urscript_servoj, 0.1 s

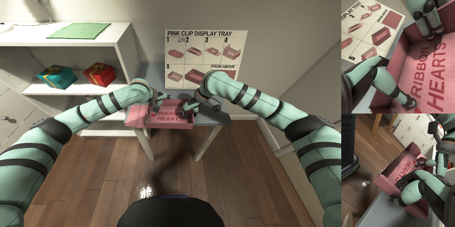R joints 72 47 -51 96 112 -91 -2, 518 -95 824, -2 -21 -98, 6 98 -21, 15, tips 13 26 104, 18 53 105, 3 55 105. L joints 70 40 -54 94 71 -69 44, 593 37 813, 4 -4 -100, -77 64 -6, 81, tips 13 11 102, 17 -80 106, 3 -90 105. Torso joints 161. Base. Head 0 39. Camera 198 0 1266, 61 0 -79, 0 -100 0
servoj([1.2482, 0.8181, -0.8946, 1.6775, 1.9485, -1.5850, -0.0303]) # right
rq_move(207) # right
set_thumb([0.013, 0.026, 0.104]) # right
set_index([0.018, 0.053, 0.105]) # right
set_middle([0.003, 0.055, 0.105]) # right
servoj([1.2257, 0.7052, -0.9396, 1.6397, 1.2443, -1.2092, 0.7713]) # left
rq_move(0) # left
set_thumb([0.013, 0.011, 0.102]) # left
set_index([0.017, -0.080, 0.106]) # left
set_middle([0.003, -0.090, 0.105]) # left
set_torso([0.161])
set_base([0.000, 0.000, 0.0000])
set_head([0.0010, 0.6811])

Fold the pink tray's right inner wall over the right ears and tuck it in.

servoj([1.2509, 0.8169, -0.8952, 1.6743, 1.9502, -1.5868, -0.0303]) # right
rq_move(255) # right
set_thumb([0.014, 0.040, 0.099]) # right
set_index([0.017, 0.045, 0.102]) # right
set_middle([0.003, 0.051, 0.104]) # right
servoj([1.1993, 0.7051, -0.9366, 1.6484, 1.1981, -1.1698, 0.7579]) # left
rq_move(39) # left
set_thumb([0.013, 0.006, 0.102]) # left
set_index([0.018, -0.078, 0.106]) # left
set_middle([0.004, -0.090, 0.105]) # left
